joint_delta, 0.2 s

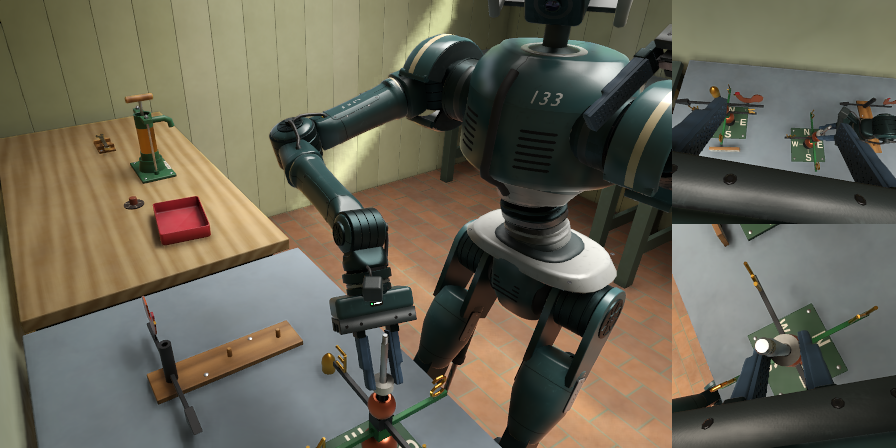R joints 74 15 -90 93 -111 54 10, 463 107 203, 19 52 -83, 94 -34 0, 29. L joints 32 110 18 124 -68 73 27, 363 316 603, 76 -16 -63, -23 -97 -4, 110. Torso joints 444. Base. Camera 830 498 761, -51 -70 -50, -81 59 0

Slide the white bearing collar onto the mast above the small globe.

R483497491489483485498489 B500500500
